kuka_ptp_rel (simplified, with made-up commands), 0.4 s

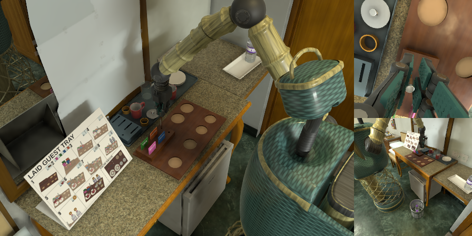R joints 142 -3 14 106 -11 -38 105, 715 -79 914, -1 0 -100, -99 -13 1, 11. Torso joints 569. Base. Camera -113 799 2178, 44 -52 -74, -76 -65 0

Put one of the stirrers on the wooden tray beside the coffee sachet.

PTP_REL {A1 -1.38, A2 -0.41, A3 -0.39, A4 -0.11, A5 0.07, A6 1.34, A7 -0.11}
GRIP(0.0)
